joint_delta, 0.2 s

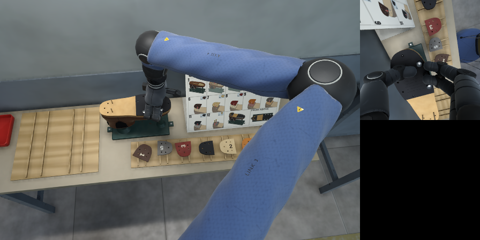R joints 108 48 -118 110 -71 7 -7, 717 -311 988, 0 2 -100, -92 39 1, 14, tips 0 -19 159, 15 17 160, -15 17 155. Torso joints 758. Base. Camera 197 -319 1898, 45 -7 -89, -12 -99 2

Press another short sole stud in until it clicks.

R496496496499499490506506t500498500i500503500m500505510 T499 B500500500
